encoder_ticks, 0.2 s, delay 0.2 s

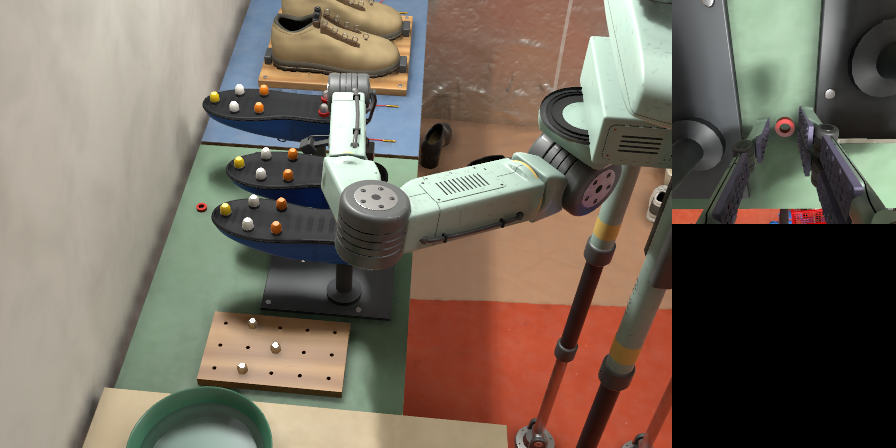R joints -42 98 93 126 -95 -83 96, 587 -142 781, 0 0 -100, 0 -100 0, 30. Torso joints 600. Base. Camera 467 1027 1869, 9 -71 -70, -99 -12 0
1575,3168,3106,3487,968,1107,3137,30,600,0,0,2048

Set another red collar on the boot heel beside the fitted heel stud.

1575,3168,3106,3487,968,1107,3138,16,600,0,0,2048
